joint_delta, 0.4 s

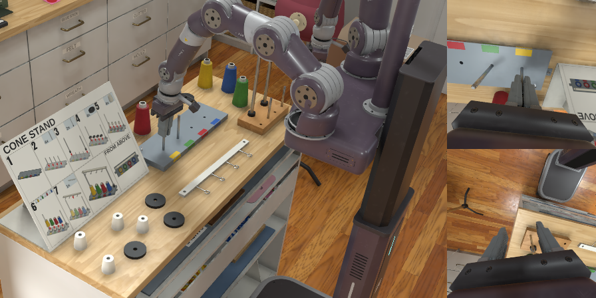R joints 41 8 57 104 0 11 -66, 265 -367 131, 0 0 -100, -42 91 0, 60. L joints -5 57 16 80 -1 22 0, 529 151 70, 8 0 -100, 9 100 1, 7. Torso joints 876. Base. Camera -371 1495 1188, 37 -72 -59, -85 -51 9

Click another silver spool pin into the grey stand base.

R500500501500501499499500 L501503500497499500500515 B500500500
